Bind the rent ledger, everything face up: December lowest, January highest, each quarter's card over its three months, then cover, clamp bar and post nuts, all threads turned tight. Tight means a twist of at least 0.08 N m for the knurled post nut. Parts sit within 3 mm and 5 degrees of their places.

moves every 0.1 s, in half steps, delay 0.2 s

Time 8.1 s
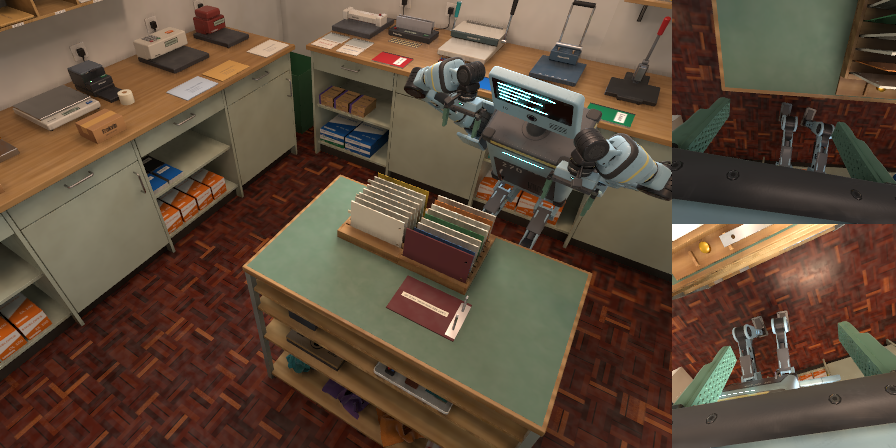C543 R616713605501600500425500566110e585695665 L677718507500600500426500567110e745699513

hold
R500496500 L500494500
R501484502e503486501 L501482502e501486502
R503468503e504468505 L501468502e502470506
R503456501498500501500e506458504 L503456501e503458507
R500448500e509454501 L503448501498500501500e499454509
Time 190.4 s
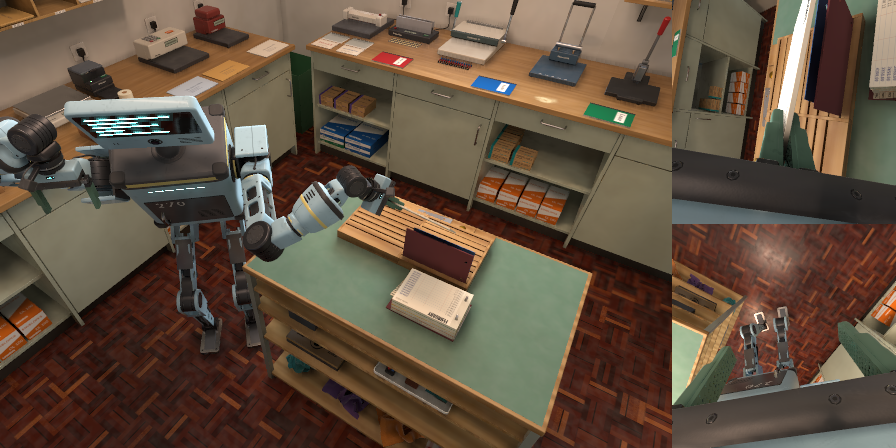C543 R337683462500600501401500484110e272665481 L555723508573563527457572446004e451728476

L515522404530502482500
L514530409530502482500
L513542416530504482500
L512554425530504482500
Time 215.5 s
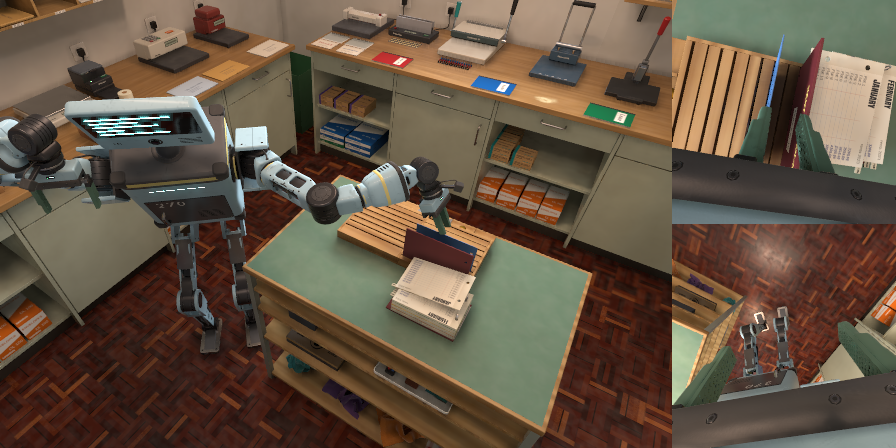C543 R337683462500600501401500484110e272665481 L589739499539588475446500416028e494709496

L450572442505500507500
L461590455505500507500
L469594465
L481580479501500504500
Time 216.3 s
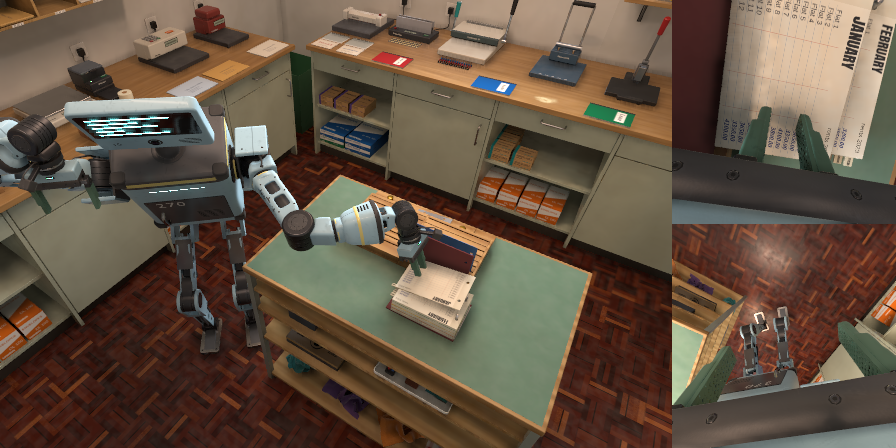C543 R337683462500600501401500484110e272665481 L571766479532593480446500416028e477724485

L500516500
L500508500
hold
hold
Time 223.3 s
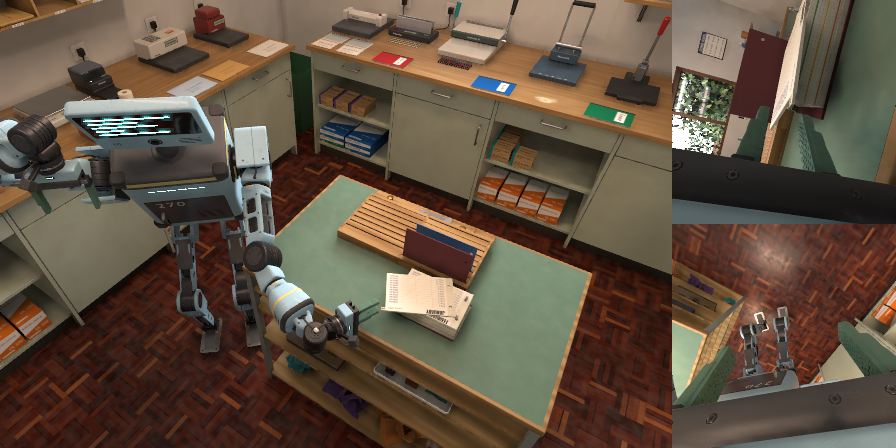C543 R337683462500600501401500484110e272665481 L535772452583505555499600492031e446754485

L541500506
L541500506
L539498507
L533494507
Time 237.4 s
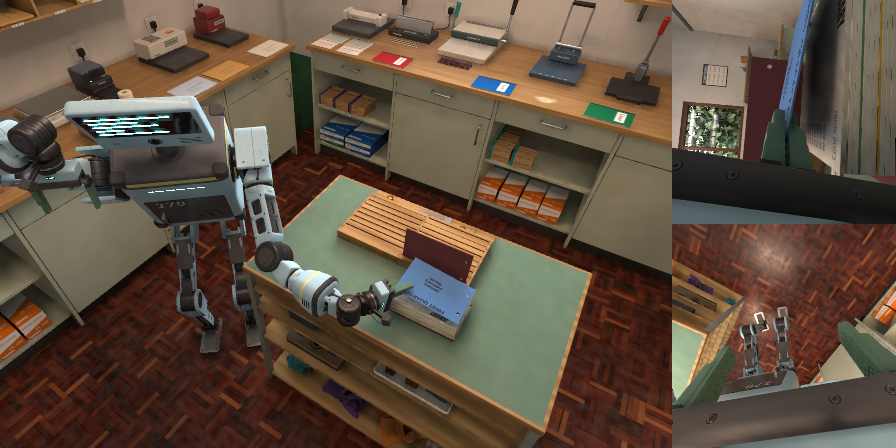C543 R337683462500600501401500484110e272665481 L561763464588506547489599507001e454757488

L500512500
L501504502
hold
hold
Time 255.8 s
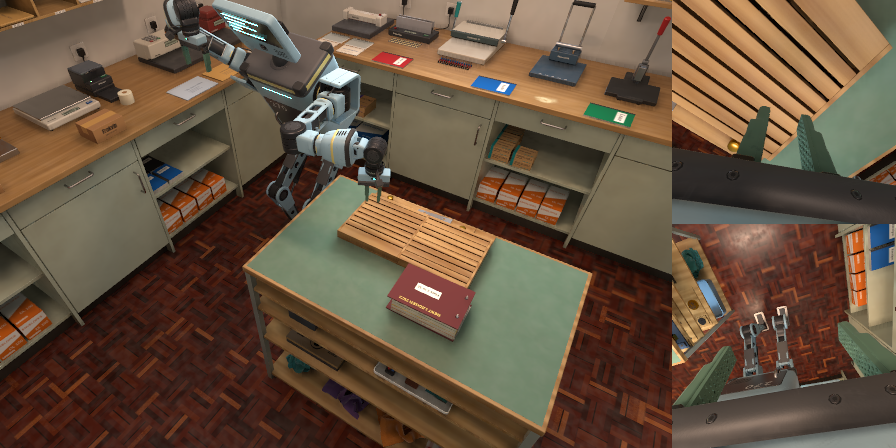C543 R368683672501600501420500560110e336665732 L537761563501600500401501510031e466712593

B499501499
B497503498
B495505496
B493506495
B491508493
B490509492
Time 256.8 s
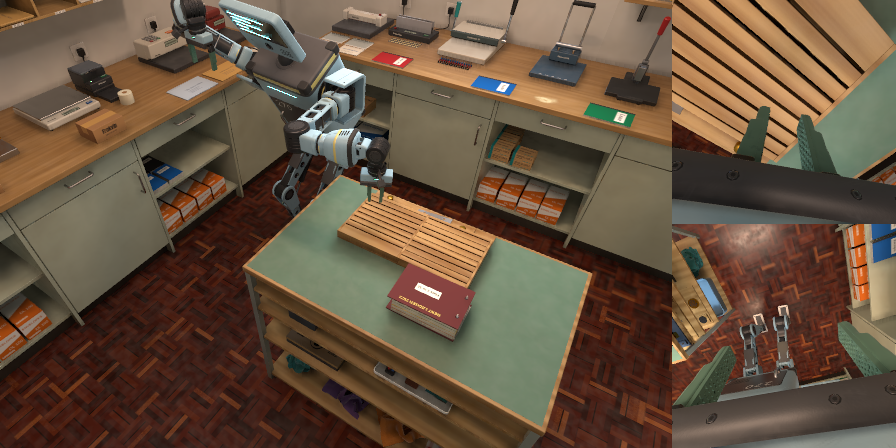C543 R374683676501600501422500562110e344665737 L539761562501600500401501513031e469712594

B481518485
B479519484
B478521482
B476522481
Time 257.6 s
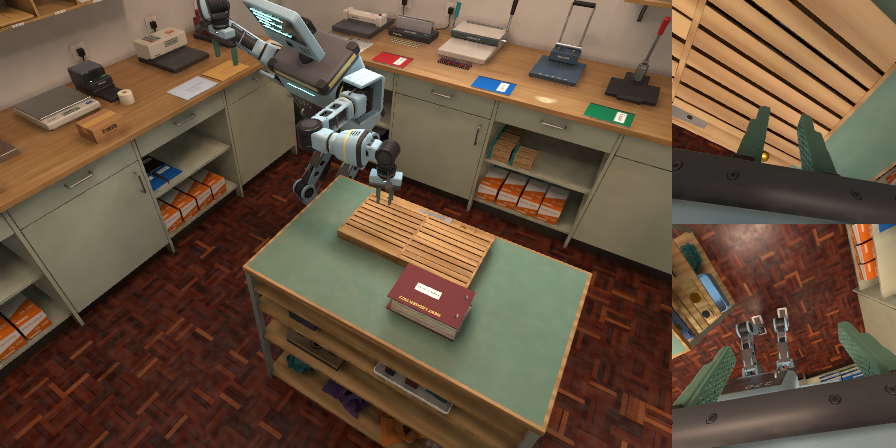C543 R394683689501600501428500570110e371665753 L547761559501600500403501523031e481712598

B469529475
B468530474
B467532473
B465533472
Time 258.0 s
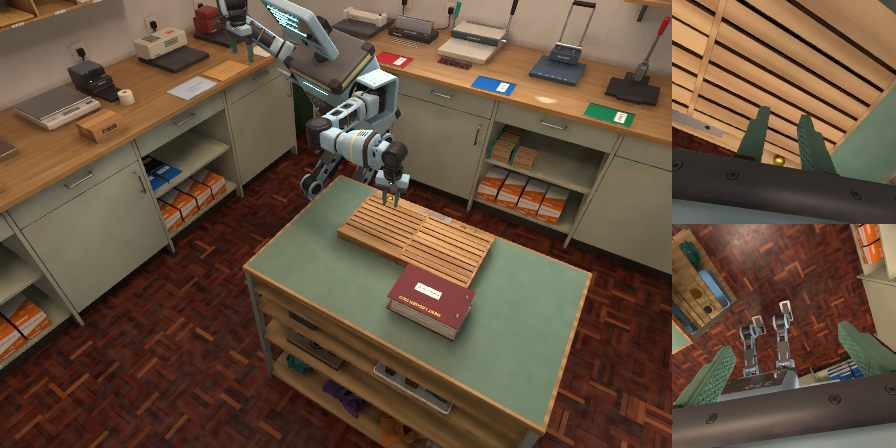C543 R410683697501600501434500575110e391665762 L553761556501600500405501530031e490712600

B464534472
B463535471
B463536470
B462537469
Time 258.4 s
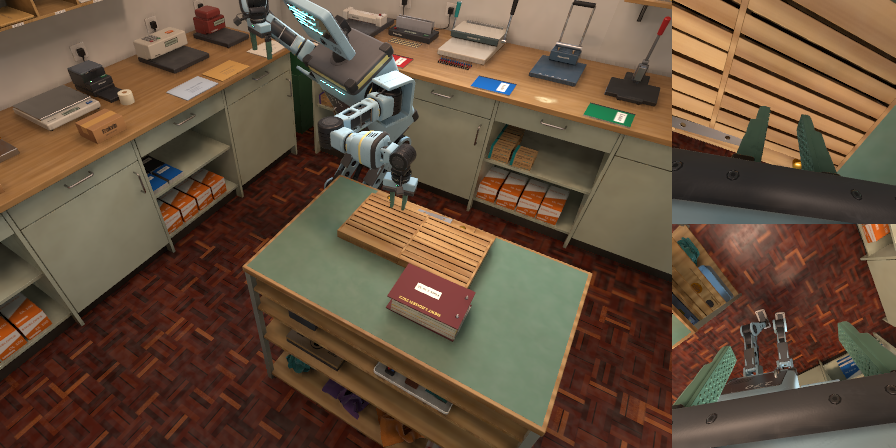C543 R429683705501600500440500580110e416665772 L560761552501600500408501538031e501712601

B461538468
B460538467
B459539467
B458540467
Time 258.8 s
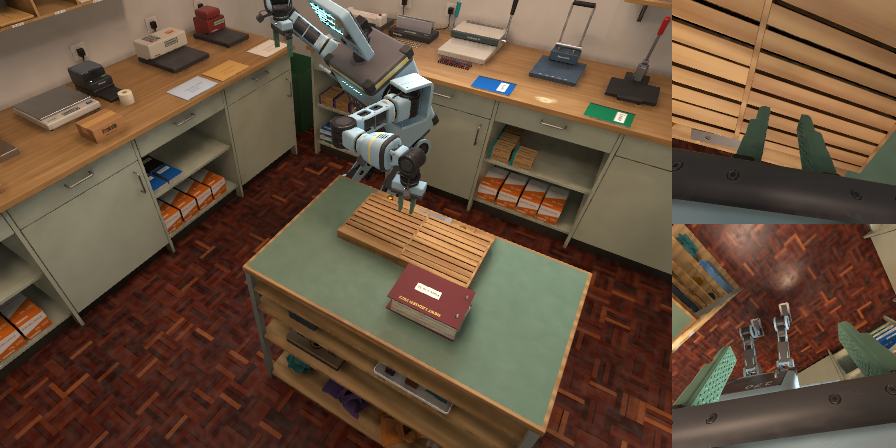C543 R451683711501600500448500586110e444665779 L567761547501600500412501547031e512712602

B458540466
B458541465
B457541465
B457542465
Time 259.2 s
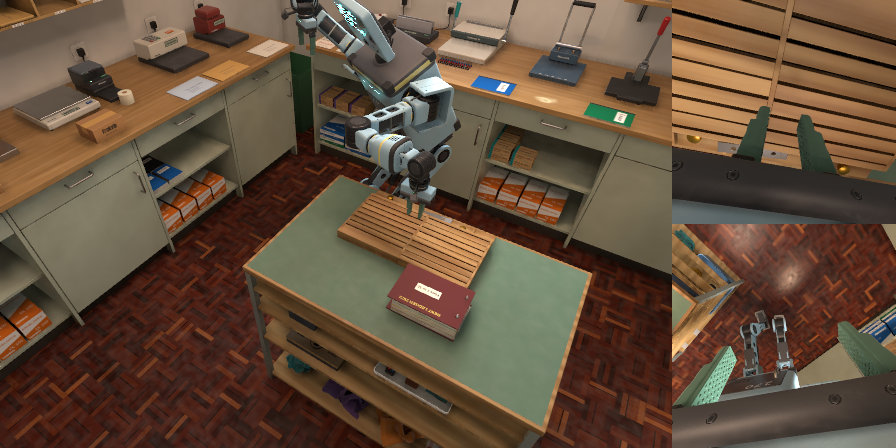C543 R476683717501600500457500590110e475665785 L574761541500600500417501555031e525712601

B457542465
B457542465
B456542465
B456542464
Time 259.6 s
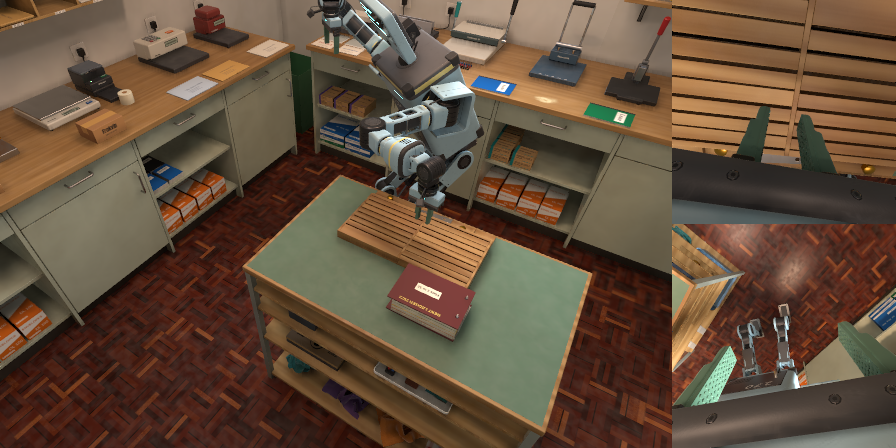C543 R501683719501600500467500594110e509665787 L580760535500600499423501564031e538712599

B456542464
B456542465
B457542465
B457542465
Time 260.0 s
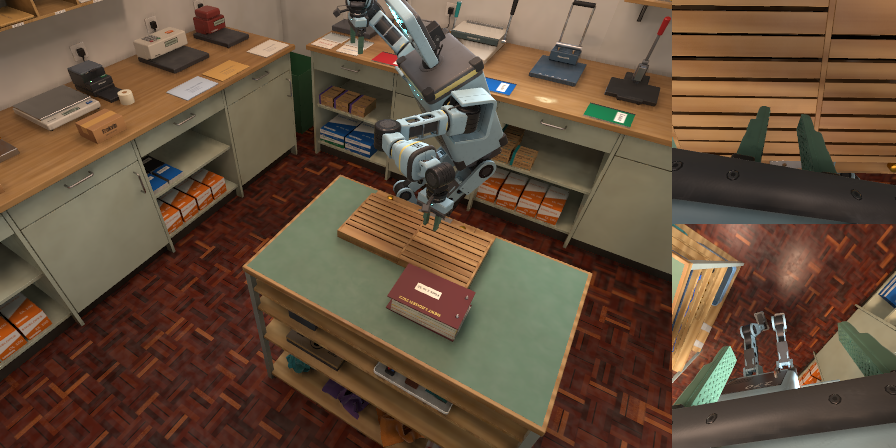C543 R528683719501600500478500597110e542665786 L586760527500600499431501572031e551712596

B457541465
B458541466
B458541466
B458540466
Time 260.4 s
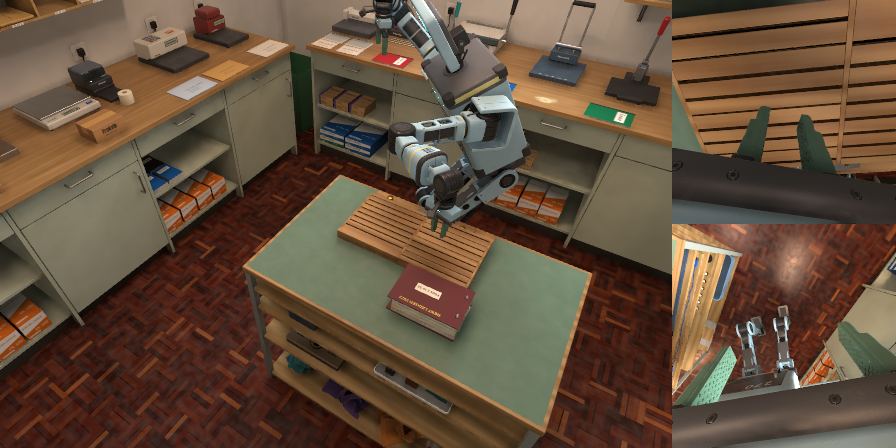C543 R554683716501600500488500599110e575665781 L591761519500600499439501579031e564712591

B459539467
B460538468
B461538468
B462537468
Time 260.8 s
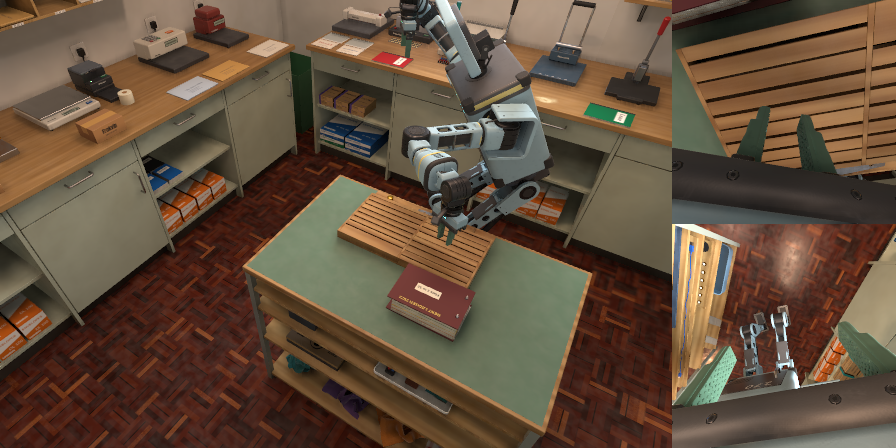C543 R578683710501600500499500600110e606665772 L595761510500600499447501585031e575712585

B462536469
B463535470
B464534471
B465533472
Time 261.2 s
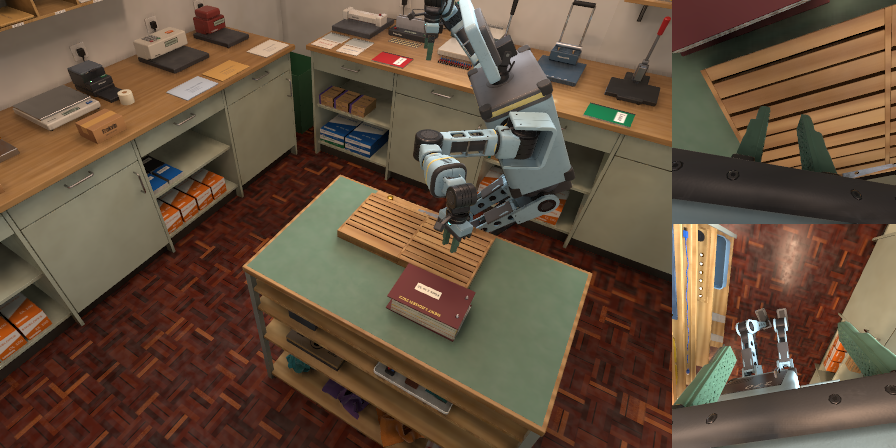C543 R600683703501600500508500600110e634665762 L597761502500600499456501590031e585712578

B466532473
B468531474
B469530475
B470528476
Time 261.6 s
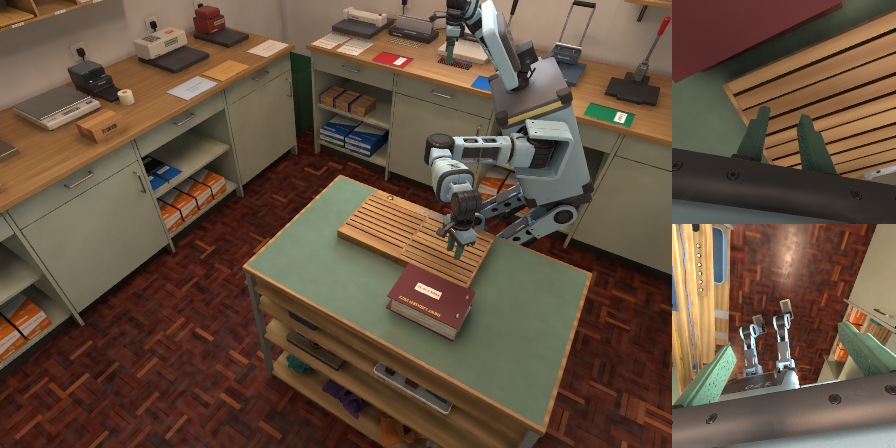C543 R619683694501600500517500599110e658665750 L599761495500600499464501593031e594712572

B472526477
B473525479
B474524480
B476523481
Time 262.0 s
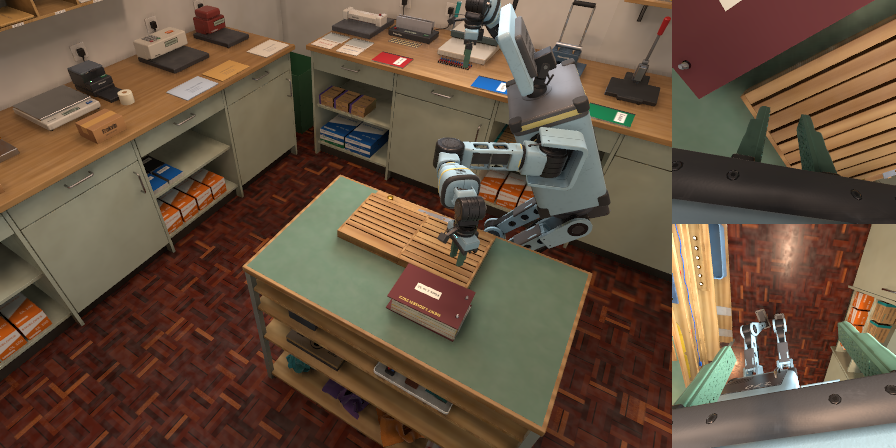C543 R635683686501600500524500597110e678665739 L600761488500600499471501596031e600712565

B478521482
B479520483
B480518484
B482516486
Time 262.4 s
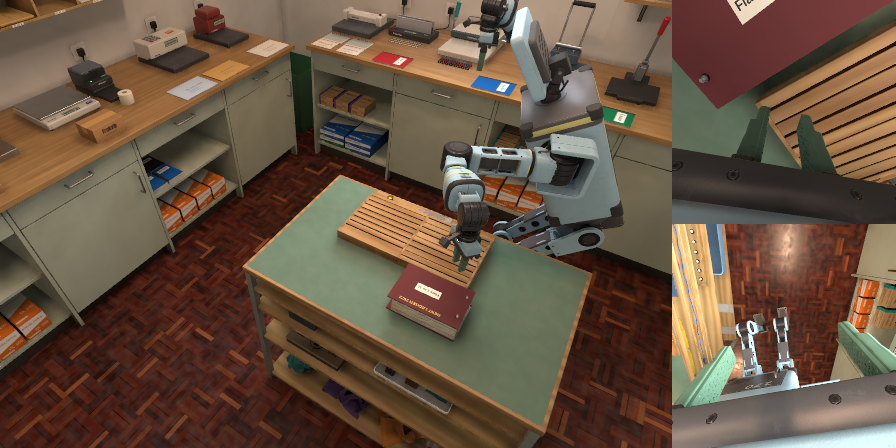C543 R647683678501600500530500595110e693665728 L601761483500600499476501597031e605712560

B484515488
B486513489
B488511490
B490510491
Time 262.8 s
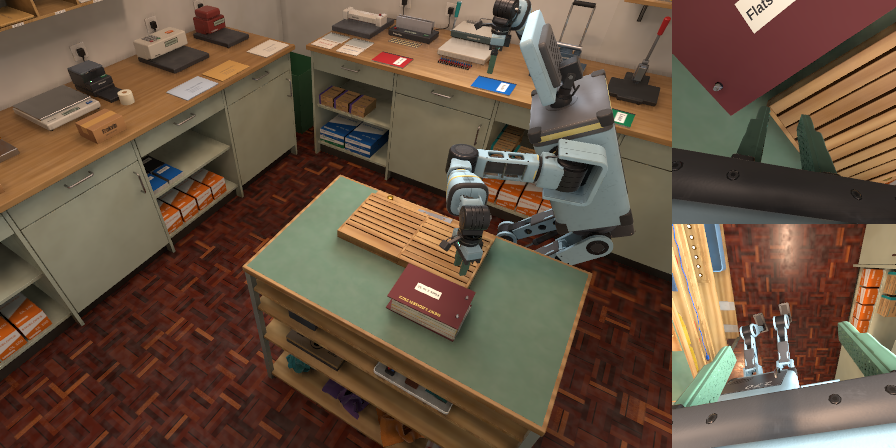C543 R656683672501600500534500594110e704665720 L601760479500600499481501598031e609712555

B491509493
B493507494
B495504496
B496503497
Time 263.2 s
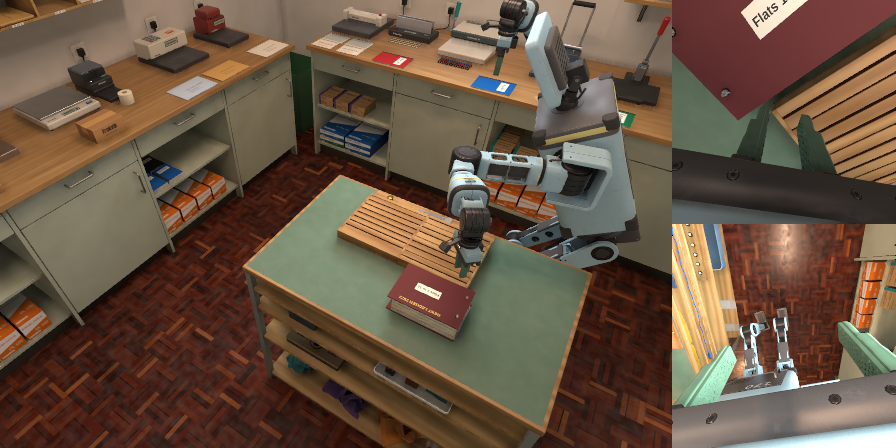C543 R661683668501600500536500593110e711665715 L601761477500600499483501599031e611712553

hold
hold
hold
hold
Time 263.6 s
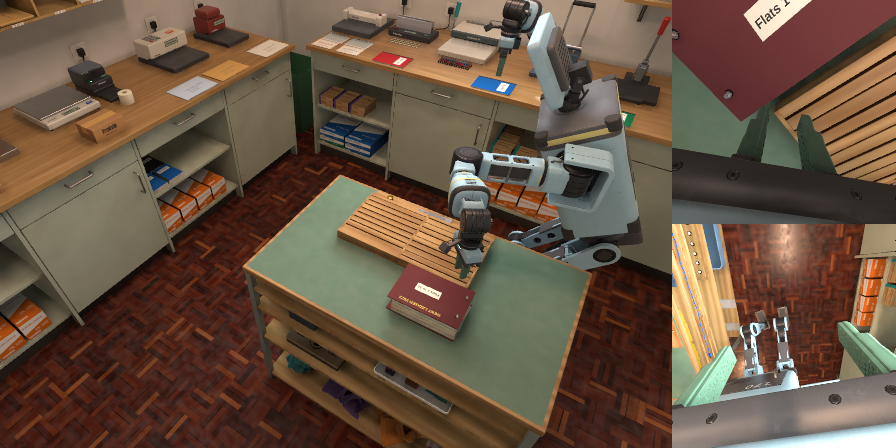C543 R663683667501600500537500593110e713665713 L601760476500600499484501599031e612712552

hold
hold
hold
hold
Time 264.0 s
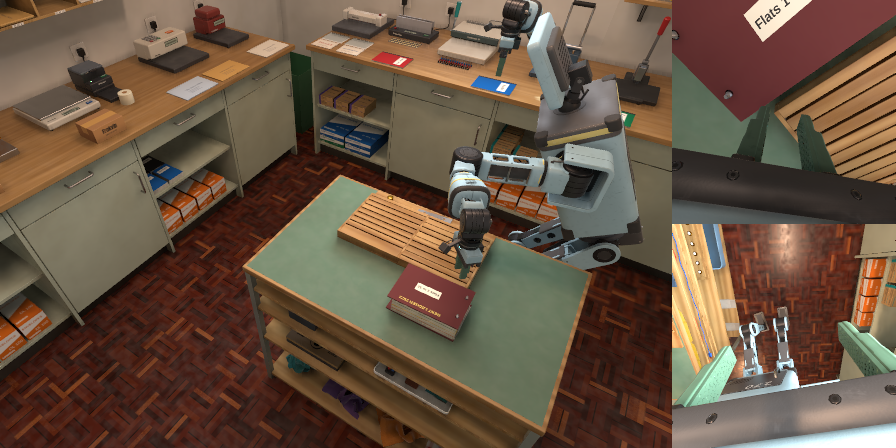C543 R663683667501600500537500593110e713665713 L601761476500600499484501599031e612712552

B499500498
B496499491
B492499480
B486499468
B481498456
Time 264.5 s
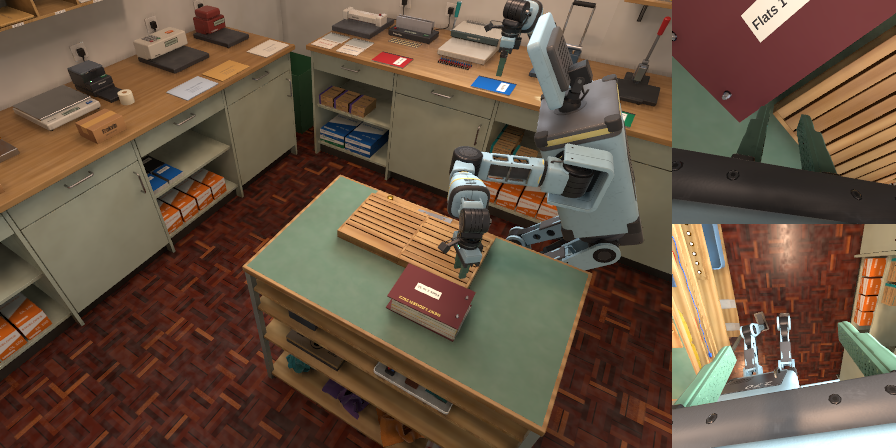C543 R664683667501600500538500592110e715665713 L600761477500600499485501599031e612712553

B477498446
B474498438
B471498432
B469498428
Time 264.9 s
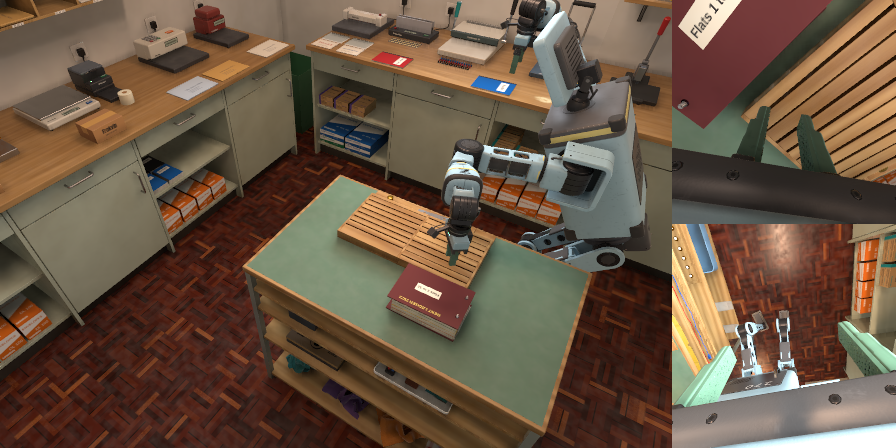C543 R682683673501600499550500587110e738665712 L595761493500600499498501600031e616712566

B468498425
B467498423
B468498424
B469498428
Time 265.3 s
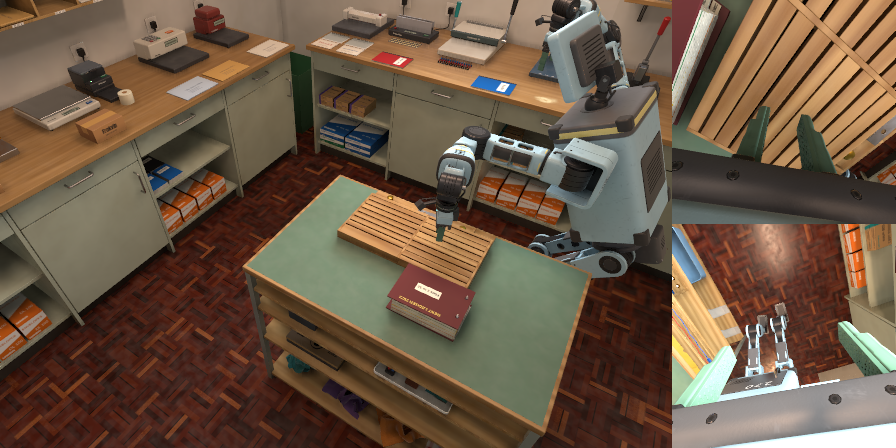C543 R711683677501600499565500576110e778665703 L591761516500600499517501599031e627712587

B471498433
B474498440
B478498448
B483498458
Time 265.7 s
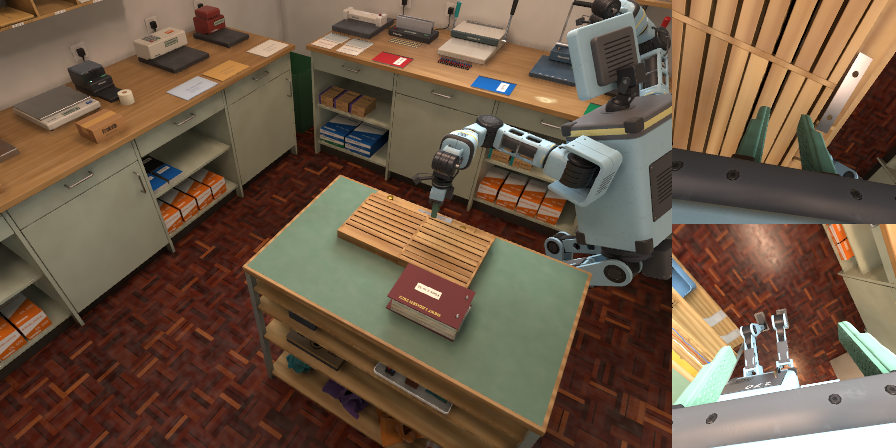C543 R749683674500600499582500557110e816665685 L593760548500600499541501591031e643712606

B487499469
B492499481
B497500492
hold
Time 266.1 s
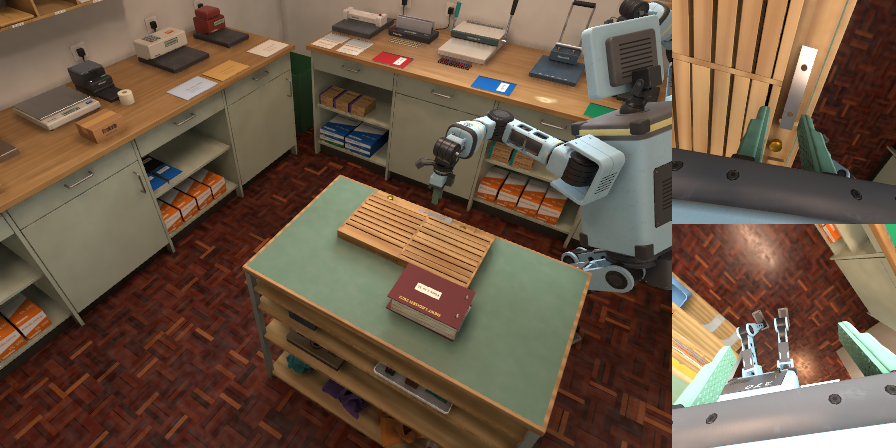C543 R769683668500600499589500546110e836665671 L597760564499600499553501585031e655712615

hold
hold
hold
L503526501499500496500
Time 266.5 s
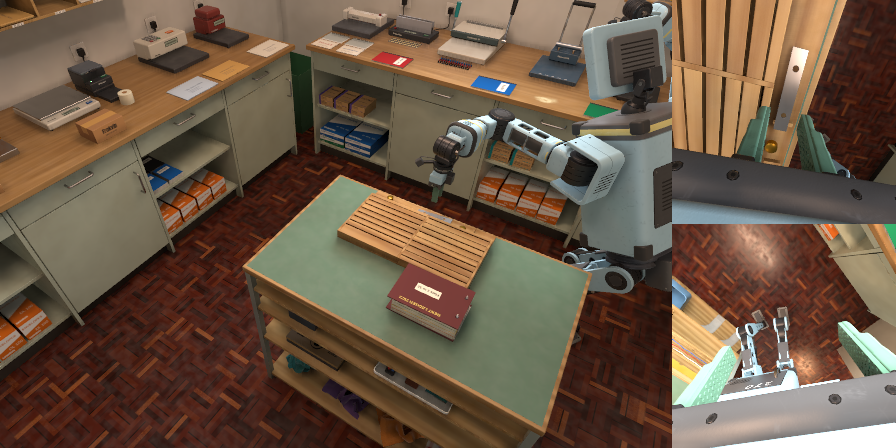C543 R770683668500600499589500545110e838665669 L597761566500600499554501584031e656712616

L503554503495500491500
L503562503494500490500
L503552501496500491500
L502530499
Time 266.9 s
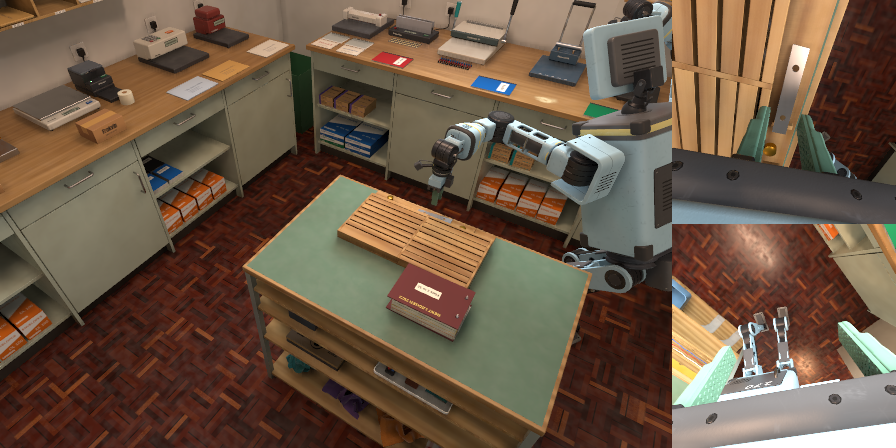C543 R770683668500600499589500545110e838665669 L598766566503600498554500584031e656716616

L502510499
hold
hold
L504518505500502500500
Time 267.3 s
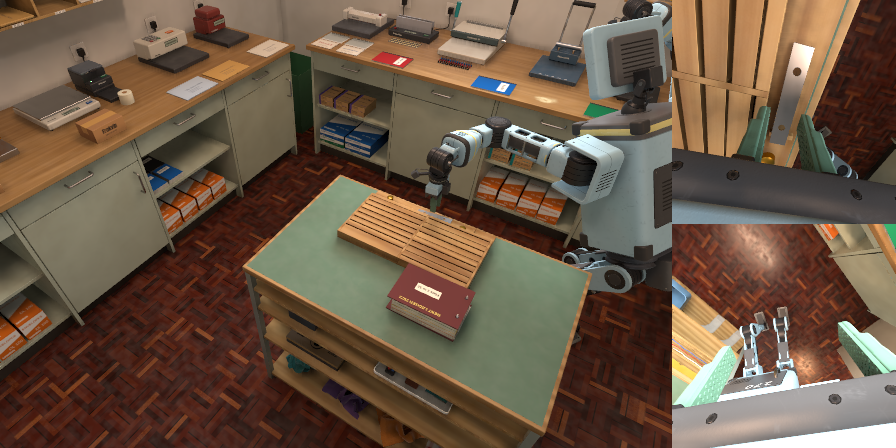C543 R770683668500600499589500545110e838665669 L598774566507600496554499584031e655720615

L507536508
L507540506
L503536503
L500530500
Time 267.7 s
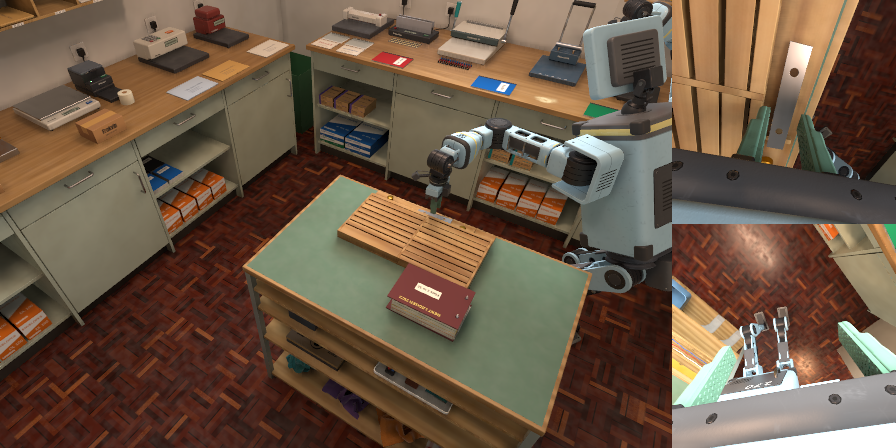C543 R770683668500600499589500545110e838665669 L599776567507600496554499584031e656723616

L500522500
L499516498
L500514500
hold
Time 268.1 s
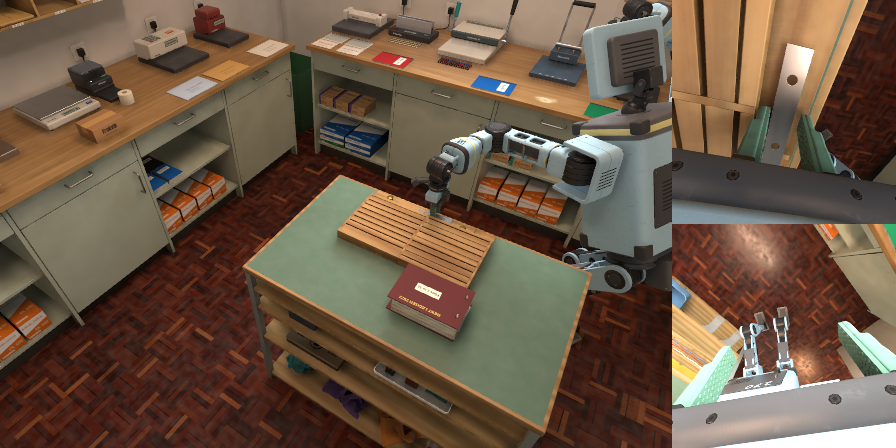C543 R770683668500600499589500545110e838665669 L599784568507600496554499584031e657726615

hold
hold
L497498499
L497496499500500500469
L499496498
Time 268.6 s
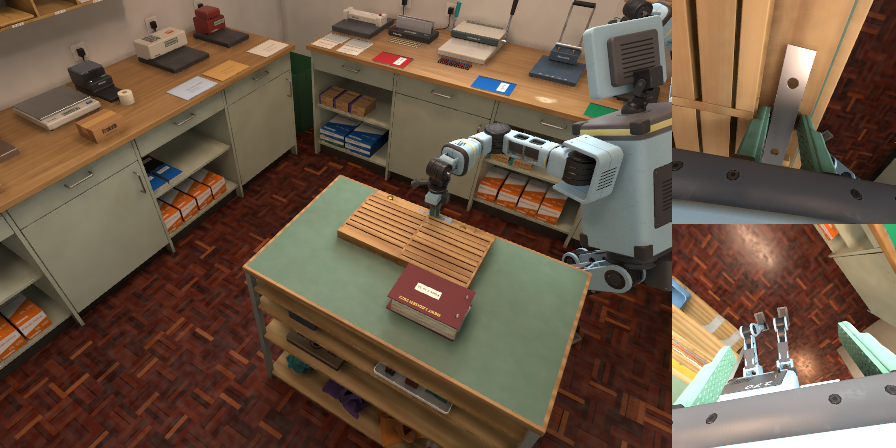C543 R770683668500600499589500545110e838665669 L599786568507600496554500584031e657727615

hold
hold
L500494500
L498468501505500507500e500474504
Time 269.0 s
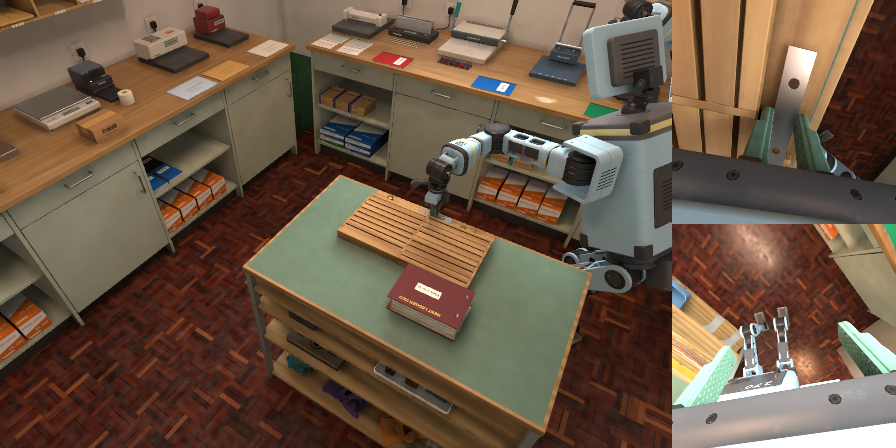C543 R770683668500600499589500545110e838665669 L599785567507600496554500584023e657727615

L497440497507498512500e501456508
L498422484504488511500
L500420466501476504500
L500430444500468500500
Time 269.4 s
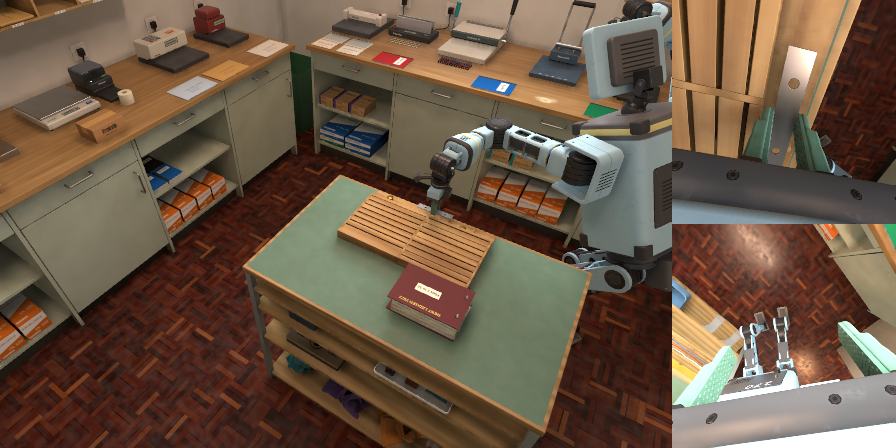C543 R770683668500600499589500545110e838665669 L599776567501600499553500585023e657722616

L501444429500464500500
L500462416500464500500
L501480408500464500500
L501494401500462500500
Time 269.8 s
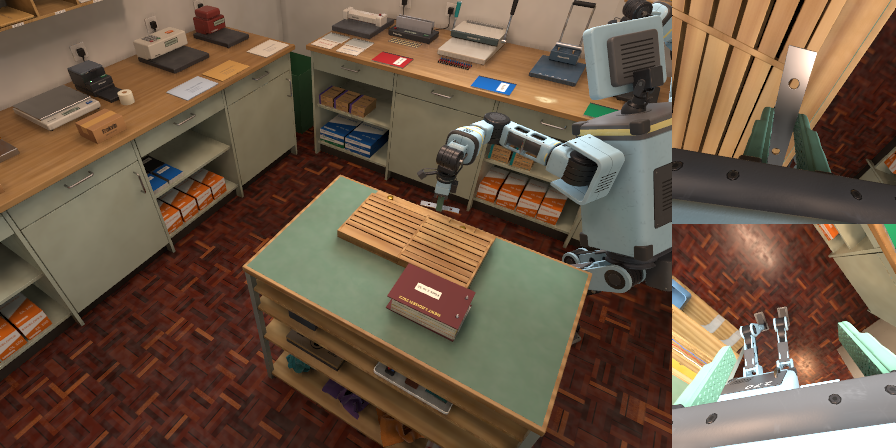C543 R770683668500600499589500545110e838665669 L598762554500600500531500595023e651714612

L502498399500462500500e447492441
L502500399500464500500e446492433
L502500399498464501500e449496427
L502500399498464501500
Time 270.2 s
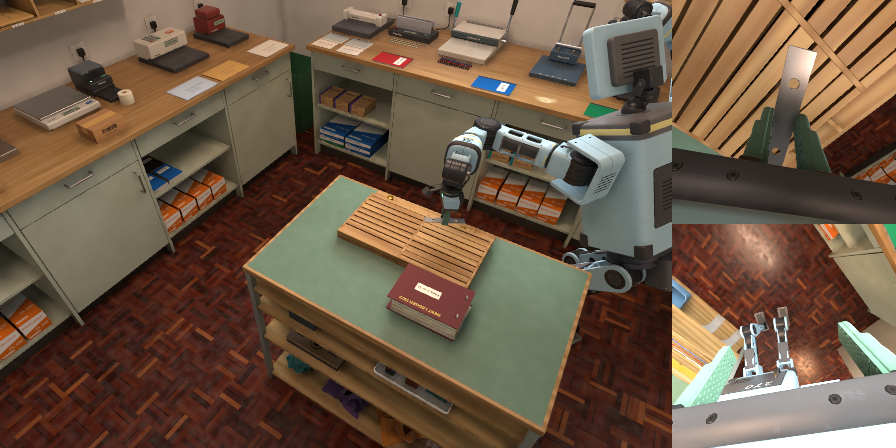C543 R770683668500600499589500545110e838665669 L599761532500600500503500600023e639712600

L500498399500464500500
L499498397500462500500
L501500397498462501500
L502500399498464501500
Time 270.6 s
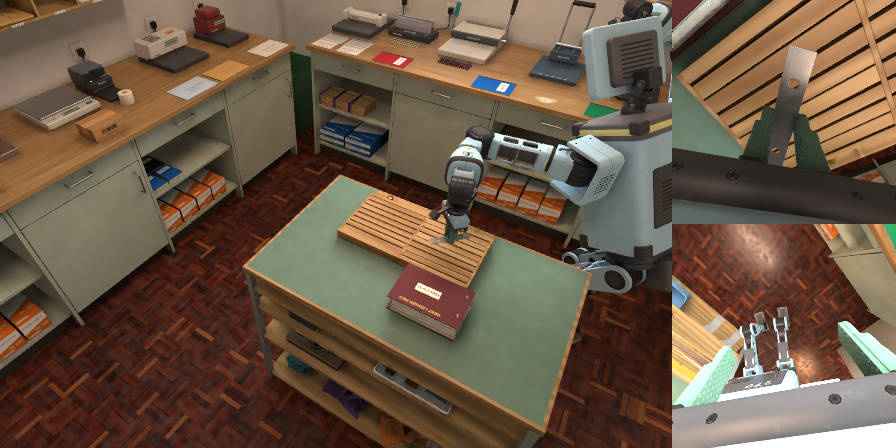C543 R770683668500600499589500545110e838665669 L599761510501600500475500597023e628712583

L501500401500464500500
L500498399501464502500
L502498399499464503500
L502500399498464501500
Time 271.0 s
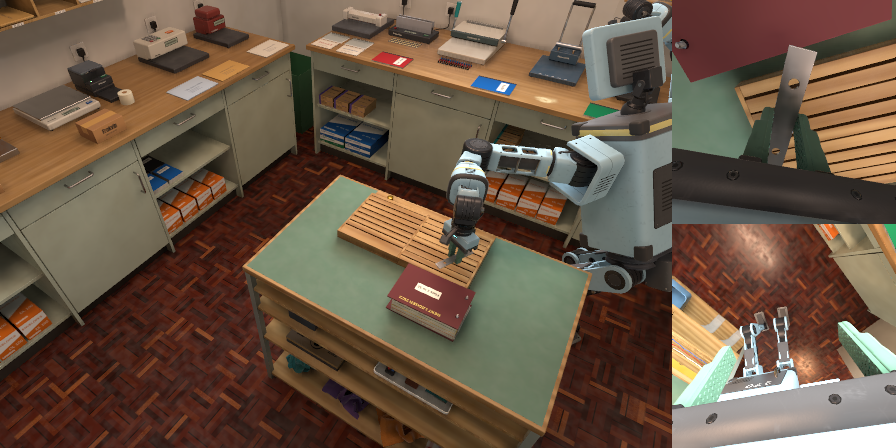C543 R770683668500600499589500545110e838665669 L599761488501600500449500586023e622712563

L502500399498464501500
L502500399498464501500
L502502403498464501500
L501512425499472503500
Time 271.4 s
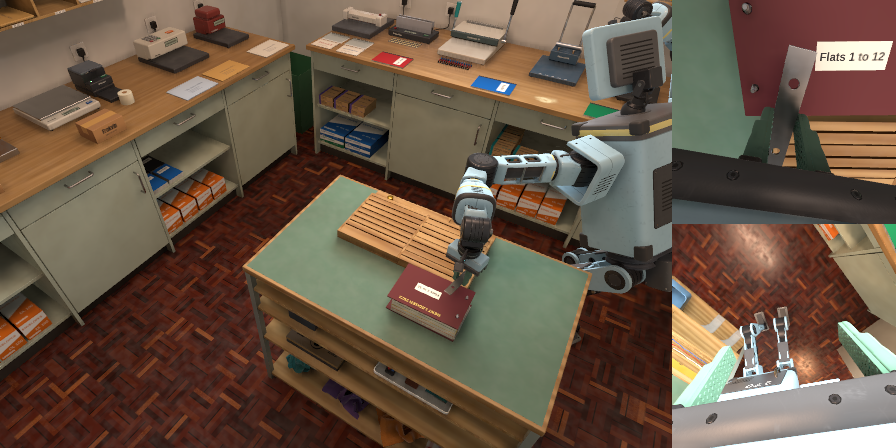C543 R770683668500600499589500545110e838665669 L599761465501600500427500569023e621712541

L500520449499480503500
L497514475
L498504494500498500500
hold
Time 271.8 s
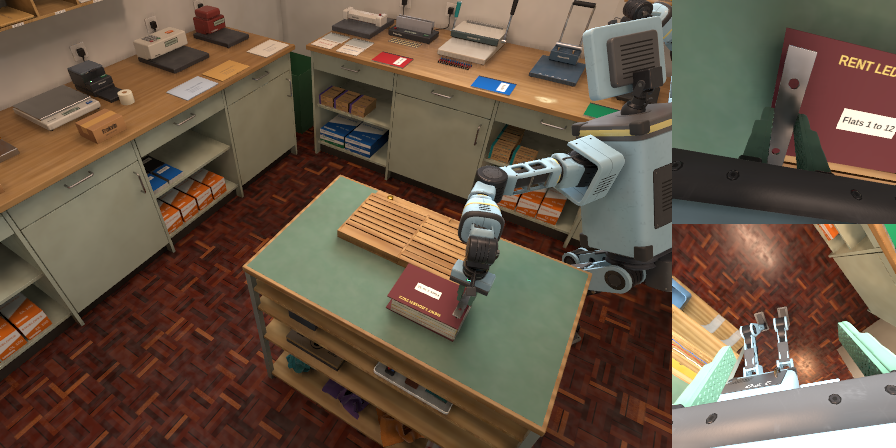C543 R770683668500600499589500545110e838665669 L599764450500600500416500553023e624712524

hold
L498512501500500500500
L496526501
L496526501
L498522501
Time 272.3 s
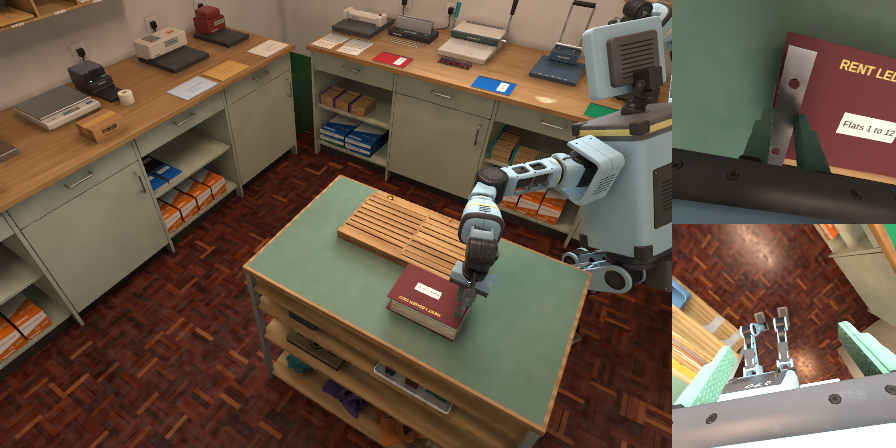C543 R770683668500600499589500545110e838665669 L599764450500600500415500553023e624712523

L500518500
L500516500
L500510500
hold
